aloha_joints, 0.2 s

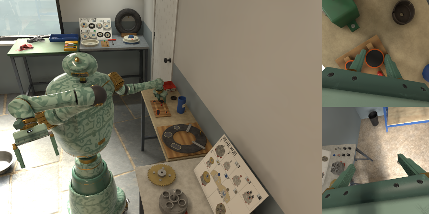R joints 127 -23 66 136 47 118 -125, 307 -458 444, 63 -26 -73, -48 -87 -11, 110. L joints -29 38 62 86 64 -99 -106, 113 758 31, 0 36 -93, 100 1 0, 48. Torso joints 371. Base. Camera 1014 -801 1131, -42 72 -54, 85 53 5
[-0.514, 0.669, 1.077, 1.509, 1.125, -1.723, -1.854, 0.44, 2.223, -0.400, 1.155, 2.367, 0.820, 2.066, -2.187, 1.00, 0.371, 0.000, 0.000, 0.000]

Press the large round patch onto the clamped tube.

[-0.542, 0.665, 1.106, 1.631, 1.205, -1.842, -1.781, 0.38, 2.224, -0.399, 1.154, 2.365, 0.819, 2.066, -2.187, 1.00, 0.370, 0.000, 0.000, 0.000]
